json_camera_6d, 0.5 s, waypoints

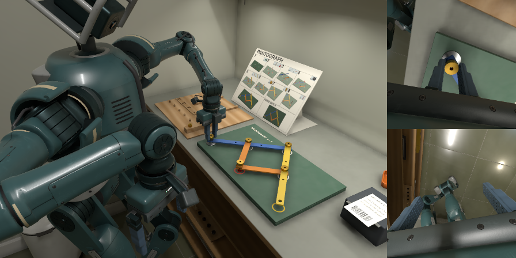R -60 188 554, 2 85 52, -58 44 -69, 110. L 71 26 1146, 3 85 52, 82 -32 48, 24. Base. Camera 676, -3 -86 -52
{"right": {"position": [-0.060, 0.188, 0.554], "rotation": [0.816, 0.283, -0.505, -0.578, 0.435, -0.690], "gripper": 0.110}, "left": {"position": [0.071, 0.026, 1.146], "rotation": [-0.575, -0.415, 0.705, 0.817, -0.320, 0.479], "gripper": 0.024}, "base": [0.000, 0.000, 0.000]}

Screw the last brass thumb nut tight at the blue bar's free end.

{"right": {"position": [-0.060, 0.188, 0.553], "rotation": [0.816, 0.283, -0.505, -0.578, 0.435, -0.690], "gripper": 0.110}, "left": {"position": [0.071, 0.026, 1.146], "rotation": [-0.603, -0.404, 0.688, 0.797, -0.333, 0.503], "gripper": 0.039}, "base": [0.000, 0.000, 0.000]}
